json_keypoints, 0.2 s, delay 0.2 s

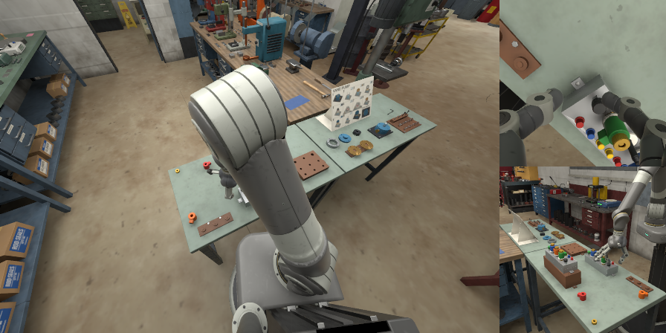R 427 194 129, 4 -2 -100, 96 -29 5, 47, tips 0 -36 176, 30 120 161, 0 34 178, -30 123 158. Base. Camera 13 150 868, 59 -6 -81, -9 -100 0
{"arm": {"points": [421.4, 196.5, 249.2, 394.7, 204.2, 127.8, 458.9, 184.6, 131.0], "thumb": [0.0, -36.4, 176.0], "index": [30.3, 120.4, 160.9], "middle": [0.0, 34.2, 178.2], "ring": [-30.3, 123.2, 158.2]}, "base": [0.0, 0.0, 0.000]}

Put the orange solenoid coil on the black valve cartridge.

{"arm": {"points": [379.9, 305.2, 224.7, 359.9, 325.2, 103.3, 408.0, 278.0, 106.3], "thumb": [0.0, -36.5, 175.9], "index": [30.3, 125.1, 156.7], "middle": [0.0, 33.4, 178.2], "ring": [-30.3, 124.1, 157.2]}}
